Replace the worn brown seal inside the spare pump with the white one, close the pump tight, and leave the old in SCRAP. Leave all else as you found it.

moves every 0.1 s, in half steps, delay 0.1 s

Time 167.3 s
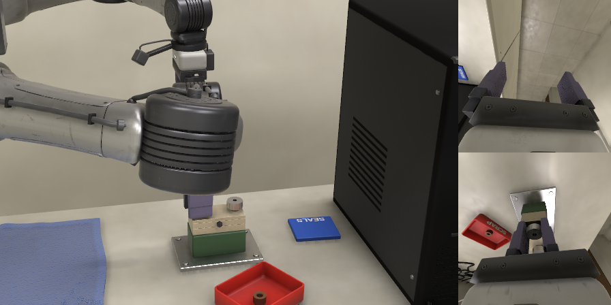C524 R488643503500600500484500599024e490578424 L481626586500600500477500597094e434577653

R500498500500612500500
R500498500500610500500e499510497
R500498500500612500500
R500498500500604500510e499508497
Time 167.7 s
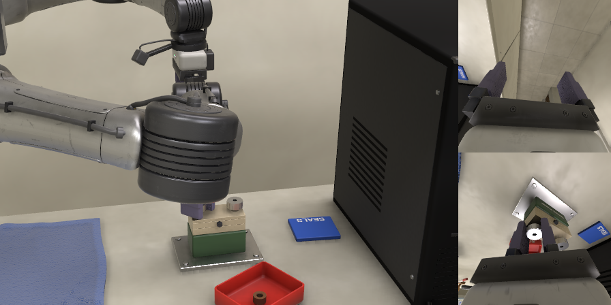C524 R488643503500600500562500578024e489580424 L481626586500600500477500597094e434577653

R500498500500562500500
R500498500500510500500
R500498500500454500500
R500500500500410500500e501488503
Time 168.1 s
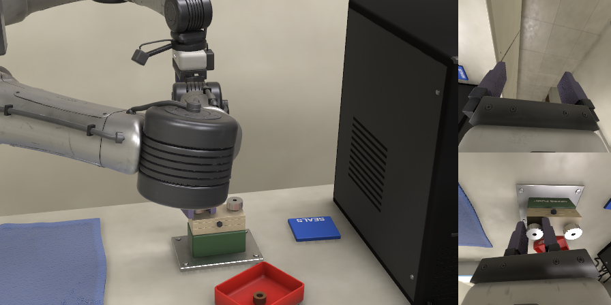C524 R488643504500600500590500543032e489581423 L481626586500600500477500597094e434577653

R500502500500392500500
R500500500500390500500
R500500500500390500500e502488501
R500500500500388500500
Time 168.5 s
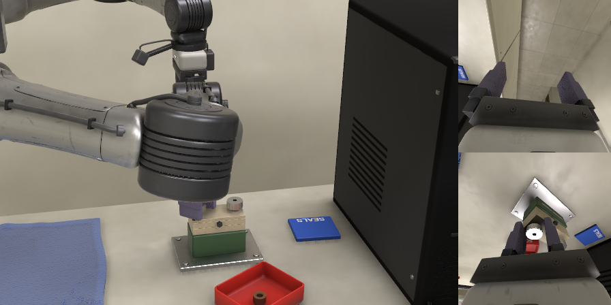C524 R489643504500600500539500592034e489579424 L481626586500600500477500597094e434577653

R500500500500390500500
R500498500500390500500e501490504
R500500500500390500500
R501500498500390500500e501488504
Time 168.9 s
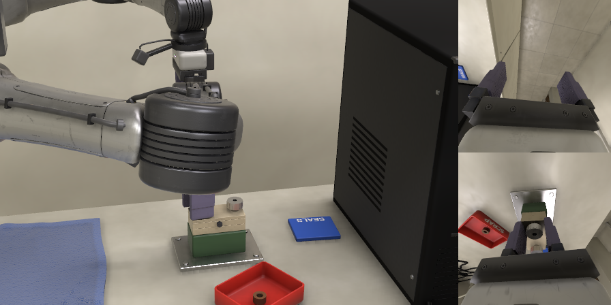C524 R488643504500600500458500591034e490577424 L481626586500600500477500597094e434577653

R500500500500390500500
R500500500500390500500
R500500500500390500500e501492504
R500500500500390500500
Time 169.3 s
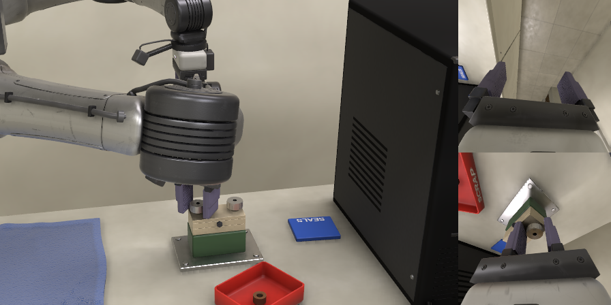C524 R488643503500600500405500530034e490575424 L481626586500600500477500597094e434577653

R500500500500388500500e501488503
R500500500500388500500
R500500500500390500500
R500500500500390500500e501488503
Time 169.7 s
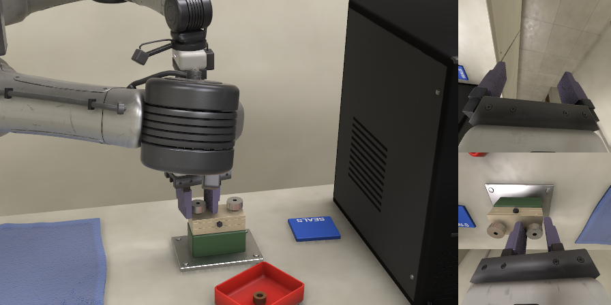C524 R489643503500600500414500450034e490573425 L481626586500600500477500597094e434577653

R500500500501390498500
R500500500501388498500
R500500500500390500500
R500498500500390500500e501488504
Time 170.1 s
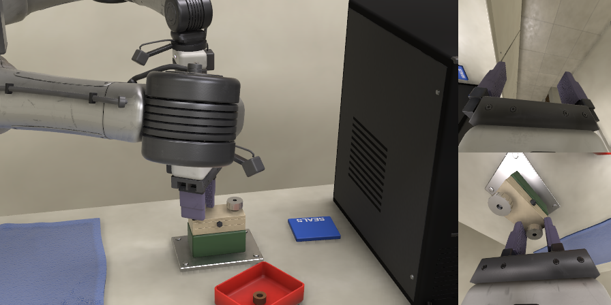C524 R488643503500600500479500402034e490571426 L481626586500600500477500597094e434577653

R500500500500390500500
R500500500500390500486
R500500500500390500500
R500500500500396500500e501490504
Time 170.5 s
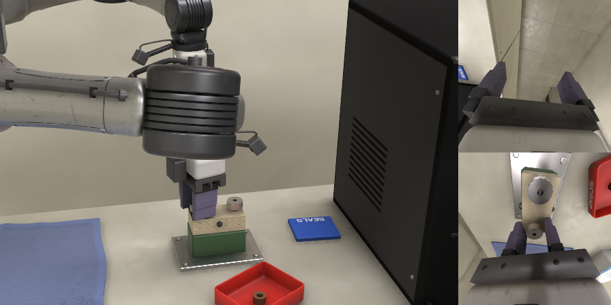C524 R488643503500600500557500418034e490569426 L481626586500600500477500597094e434577653

R500500500500434500500
hold
hold
R500500500500500500493
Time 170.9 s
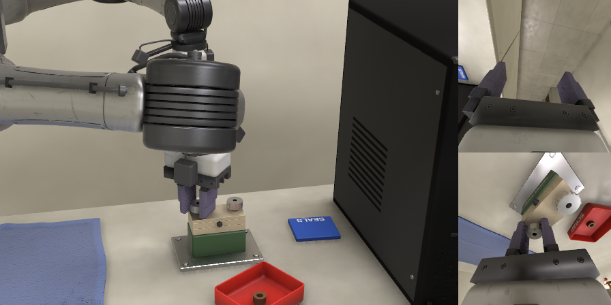C524 R488643503500600500590500456025e490568427 L481626586500600500477500597094e434577653

R500500500500500500504
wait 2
R500500500500546500500
R500500500500592500500
R500500500500610500500e499506496
R500500500500610500500
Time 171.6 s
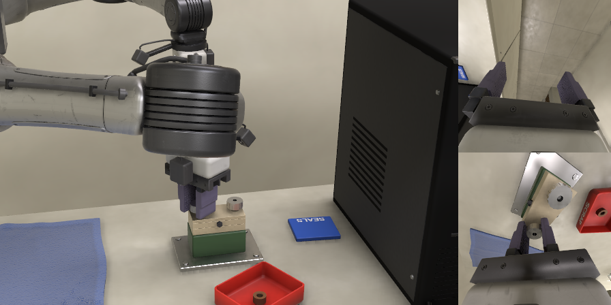C524 R488643503500600500570500428025e490569426 L481626586500600500477500597094e434577653

R500500500500612500500
R500500500500612500500e499508496
R500500500500612500500
R500500500500612500500e500504500
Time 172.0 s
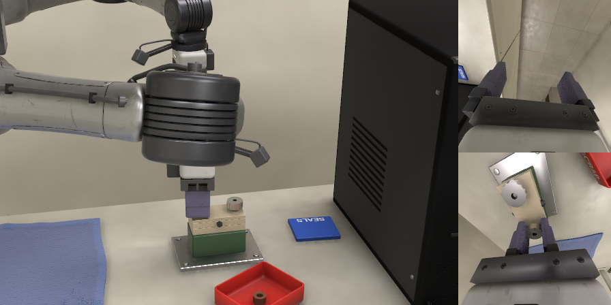C524 R488643503500600500494500400025e490571426 L481626586500600500477500597094e434577653

R500500500500610500500
R500500500500610500500
R500500500500612500500e499506496
R500500500500612500500
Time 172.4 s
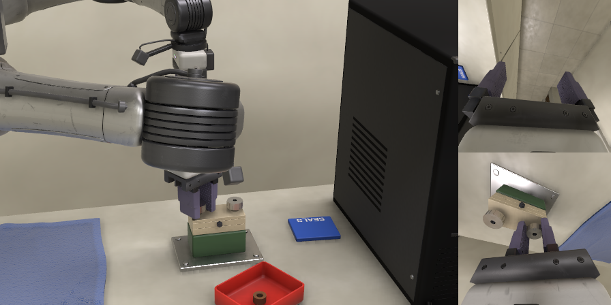C524 R488643504500600500422500437025e490573425 L481626586500600500477500597094e434577653

R500500500500610500500
R500500500500612500500e499506496
R500500500500612500500
R500500500500610500500
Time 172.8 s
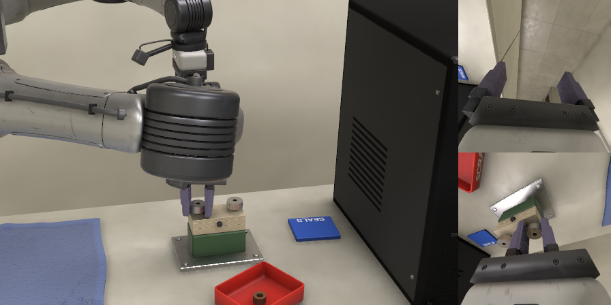C524 R488643504500600500401500516025e490574425 L481626586500600500477500597094e434577653

R500500500500610500500e499510497
R500500500500612500500
R500500500500612500500e501506498
R500500500500612500500
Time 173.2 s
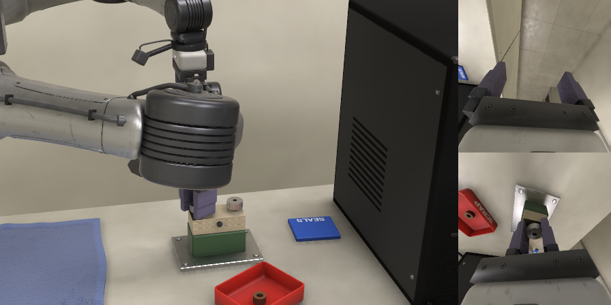C524 R488643503500600500445500583025e490577424 L481626586500600500477500597094e434577653

R500502500500612500500
R500502500500612500500e499510497
R500502500500610500500
R500502500500610500500e499510497
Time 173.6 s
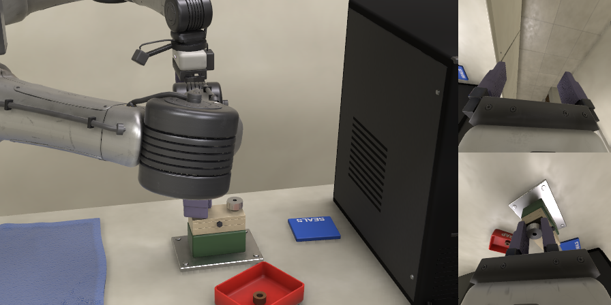C524 R488643503500600500525500597025e489578424 L481626586500600500477500597094e434577653

R500502500500612500500
R500502500500604500510e499508497
R500502500500562500500
R500502500500510500500
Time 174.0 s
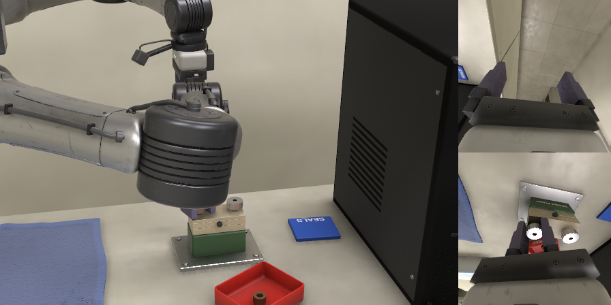C524 R488643503500600500588500548025e489581423 L481626586500600500477500597094e434577653

R500500500500454500500
R500498500500410500500
R500500500500392500500e502486501
R500500500500390500500
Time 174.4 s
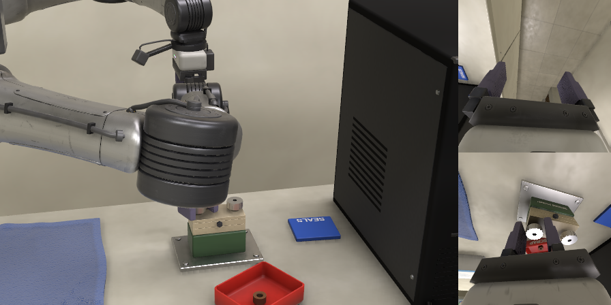C524 R489643503500600500572500569035e489580423 L481626586500600500477500597094e434577653

R500498500500388500500
R500500500500388500500e502486501
R500500500500390500500
R500500500500390500500
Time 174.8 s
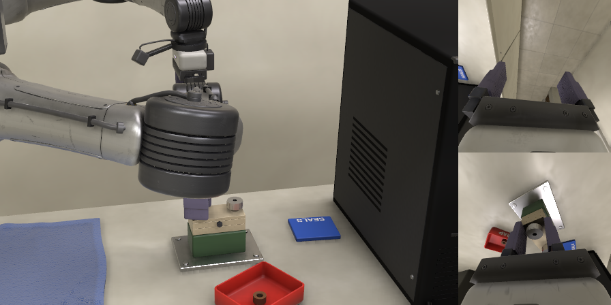C524 R488643503500600500497500600035e490577424 L481626586500600500477500597094e434577653

R500500500500390500500
R500500500500390500500e501486503
R500500500500388500500
R500500500500390500500
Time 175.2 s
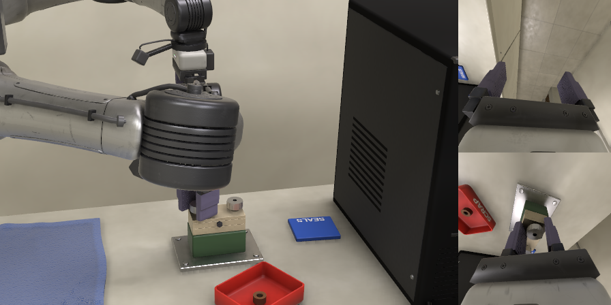C524 R488643503500600500425500566035e490576424 L481626586500600500477500597094e434577653

R500500500500390500500
R500498500500390500500e501486503
R500500500500390500500
R500500500500390500500
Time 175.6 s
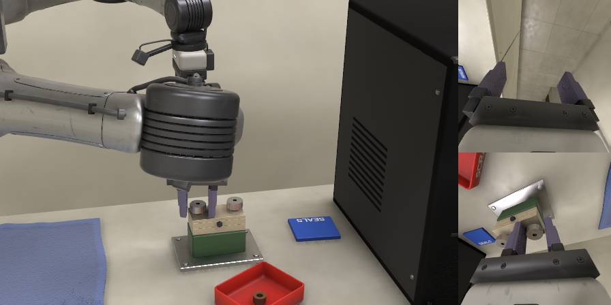C524 R488643503500600500401500489035e490574425 L481626586500600500477500597094e434577653

R500500500500388500500
R500500500500390500500e501488504
R500500500500390500500
R500498500500390500500
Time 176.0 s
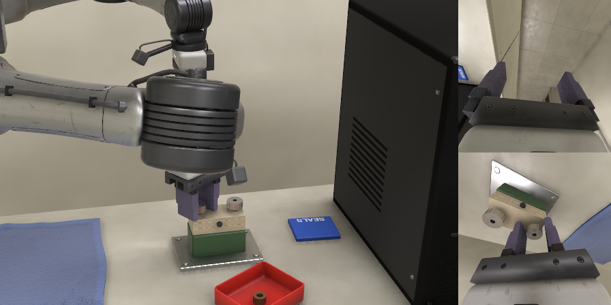C524 R488643503500600500441500419035e490572426 L481626586500600500477500597094e434577653

R500498500500390500500e501488503
R500502500500390500500
R502500501502390501500
R500502500500388500465e501492504
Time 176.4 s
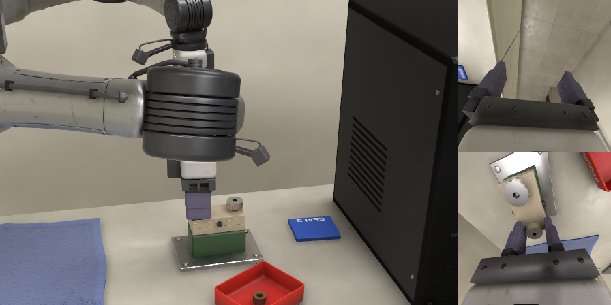C524 R488643503500600500519500402035e490570426 L481626586500600500477500597094e434577653

R500500500500388500500
R500500500500396500500
R500498500502436501500
R501500498500478500500
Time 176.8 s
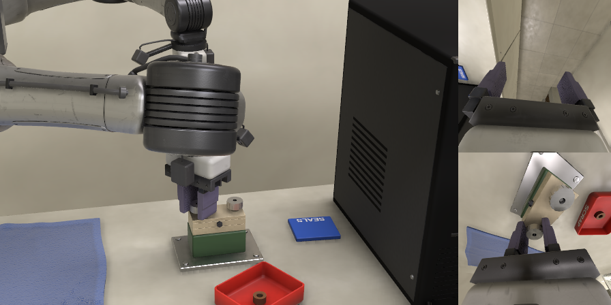C524 R488643504500600500585500447025e490569427 L481626586500600500477500597094e434577653

hold
R501500498500500500500
hold
hold
R501500498500546500500e500496500
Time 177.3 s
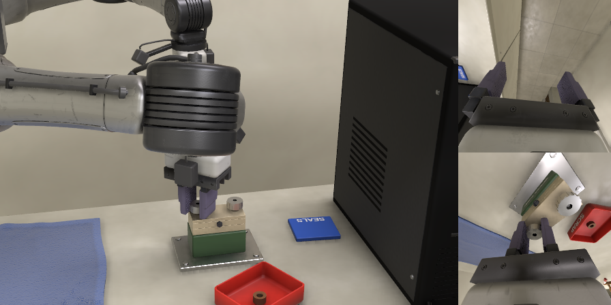C524 R488643504500600500590500456024e490569427 L481626586500600500477500597094e434577653

R501500498500592500500
R501500498500608500500
R501500498500610500500
R500500500500610500500e499506496
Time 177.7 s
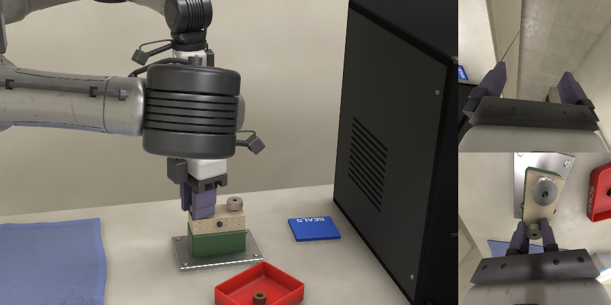C524 R489643504500600500546500411024e490569426 L481626586500600500477500597094e434577653

R500500500500608500500
R500500500500608500500
R500500500500608500500e499504496
R500498500500610500500
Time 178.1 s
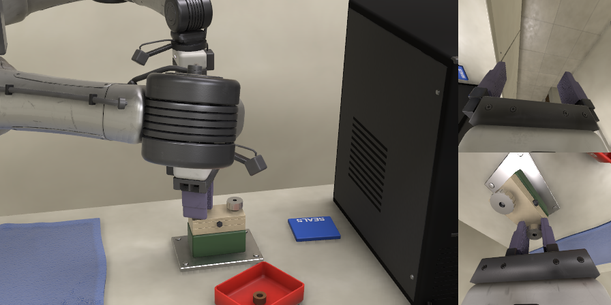C524 R489643503500600500467500406024e490571426 L481626586500600500477500597094e434577653

R500498500500610500500
R500498500500608500500
R500498500500608500500e499504496
R500498500500608500500
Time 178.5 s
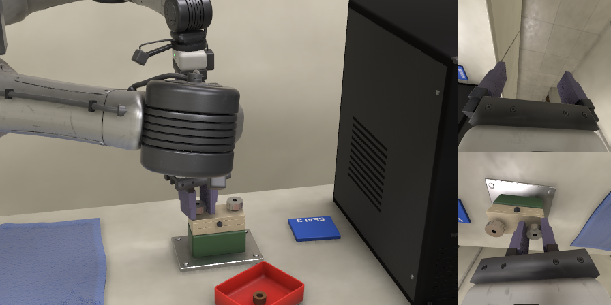C524 R488643503500600500409500459024e490573425 L481626586500600500477500597094e434577653

R500498500500610500500
R500498500500610500500e499504496
R500498500500608500500
R500498500500608500500
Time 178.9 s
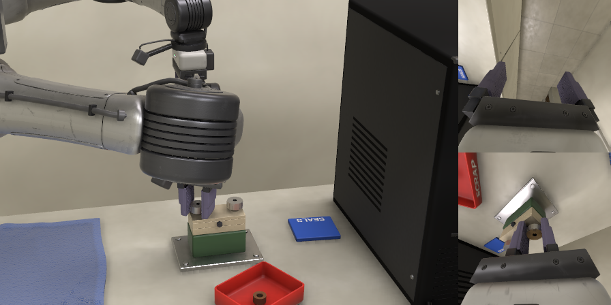C524 R488643503500600500408500539024e490575425 L481626586500600500477500597094e434577653

R500498500500608500500e499504497
R500498500500610500500
R500498500500610500500
R500498500500608500500
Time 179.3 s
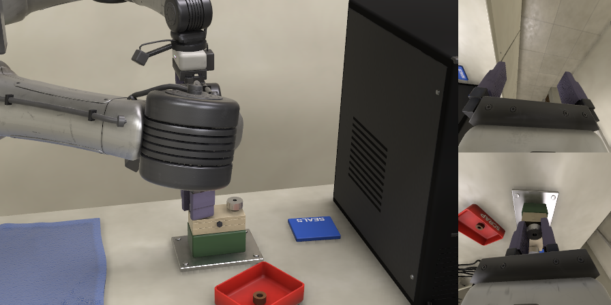C524 R488643503500600500465500594024e490576424 L481626586500600500477500597094e434577653

R500498500500608500500e499504496
R502498501502612501500
R501498498500606500500
R500500500500580500500
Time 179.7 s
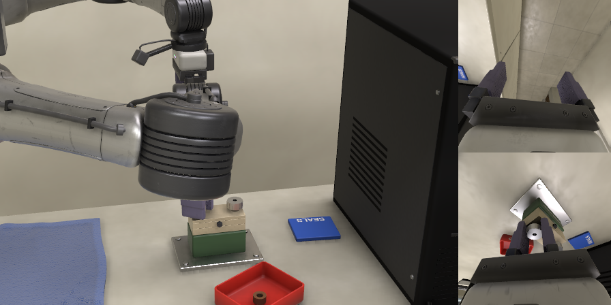C524 R488643503500600500543500590025e489579424 L481626586500600500477500597094e434577653

R500500500500554500500
R501500498500542500500e500496500
R500500500500538500500
R500500500500536500500
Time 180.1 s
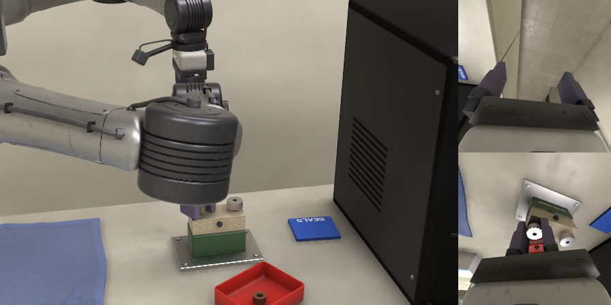C524 R489643503500600500575500566024e489580423 L481626586500600500477500597094e434577653

R500500500500536500500
R500500500500524500500
hold
hold
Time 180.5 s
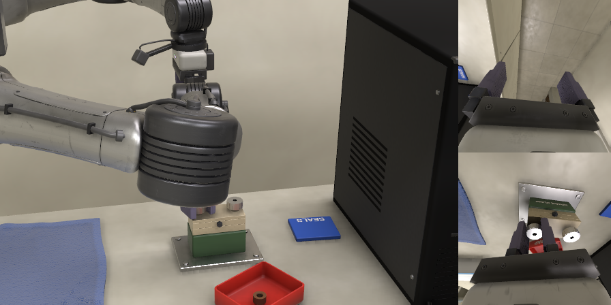C524 R488643503500600500586500551024e489580423 L481626586500600500477500597094e434577653

R500500500500518500500
R500500500500532500500
R500500500500524500500
R501500498500510500500
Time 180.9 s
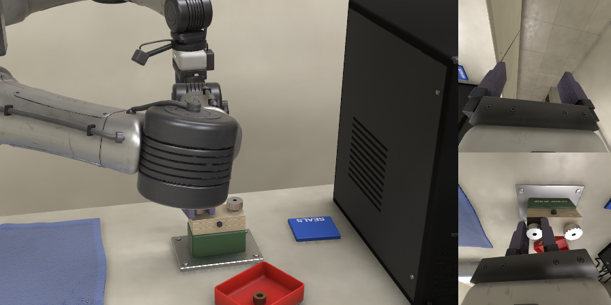C524 R488643504500600500592500539024e489581423 L481626586500600500477500597094e434577653

hold
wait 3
R500500500500500500516
hold
hold
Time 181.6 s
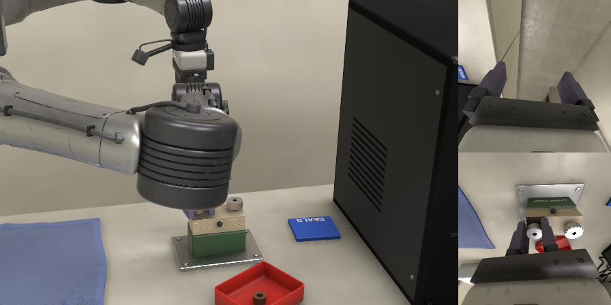C524 R488643503500600500593500537024e489581423 L481626586500600500477500597094e434577653

hold
R500500500
hold
R500488500
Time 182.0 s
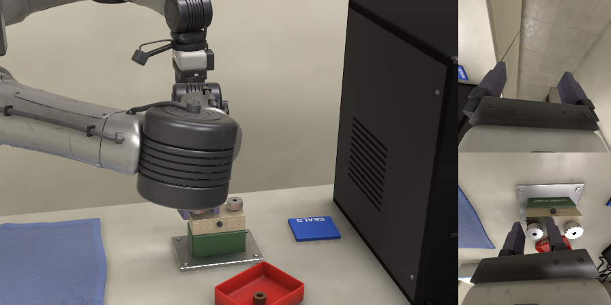C524 R488643503500600500593500537040e489581423 L481626586500600500477500597094e434577653

R500464500
R497440497500500500540
R489420494500500500540e495450490
R475412487500500500540
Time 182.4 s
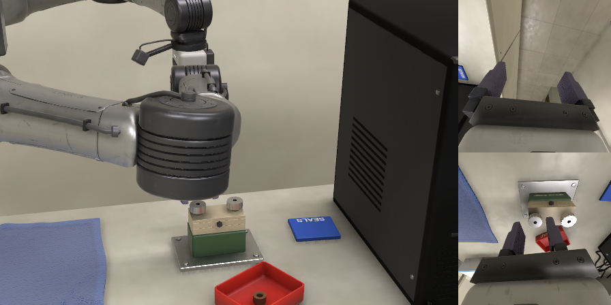C524 R488634503500600500593500537040e489577422 L481626586500600500477500597094e434577653

R460416481500500500540
R456434479499500502540
R465456484499500502540
R482476492500500500537
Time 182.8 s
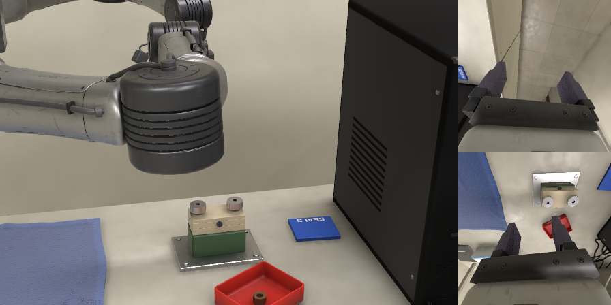C524 R480617499500600500593500537062e486567418 L481626586500600500477500597094e434577653

R492490498
R498498499
hold
hold
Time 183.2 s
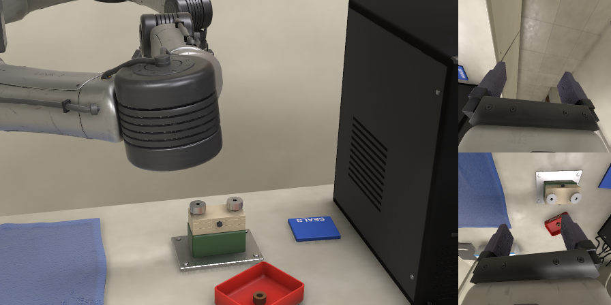C524 R478615498500600500593500537092e485566417 L481626586500600500477500597094e434577653

hold
hold
hold
hold
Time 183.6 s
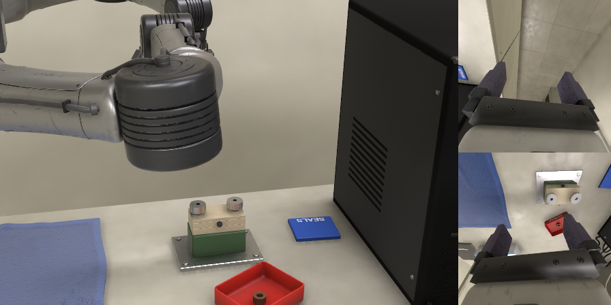C524 R478615498500600500593500537094e485566417 L481626586500600500477500597094e434577653

hold
hold
hold
hold
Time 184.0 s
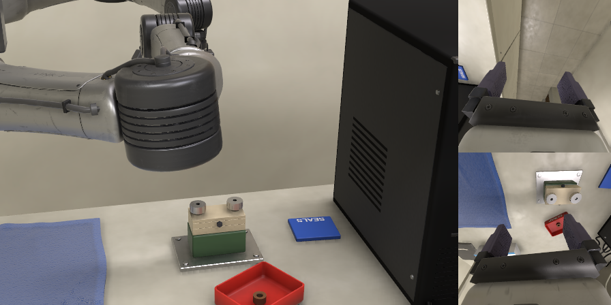C524 R478615499500600500593500537094e485566417 L481626586500600500477500597094e434577653

done
